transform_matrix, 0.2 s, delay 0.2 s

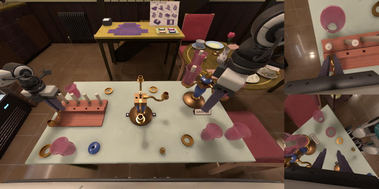R 370 -253 227, 0 0 -100, -71 71 0, 45. L 463 467 49, 0 0 -100, 1 -100 0, 15. Base. Head 0 50. Camera 147 0 550, 64 0 -77, 0 -100 0
right matrix: -0.707 -0.707 -0.001 0.370 -0.707 0.707 -0.002 -0.253 0.002 -0.001 -1.000 0.227; gripper: 0.045
left matrix: 1.000 0.007 -0.001 0.463 0.007 -1.000 0.002 0.467 -0.001 -0.002 -1.000 0.049; gripper: 0.015
base: 0.000 0.000 0.000
head: 0.000 0.872

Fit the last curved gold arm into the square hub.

right matrix: -0.707 -0.707 -0.002 0.370 -0.707 0.707 -0.003 -0.253 0.003 0.000 -1.000 0.227
left matrix: 1.000 0.007 0.000 0.463 0.007 -1.000 0.003 0.467 0.000 -0.003 -1.000 0.057; gripper: 0.000
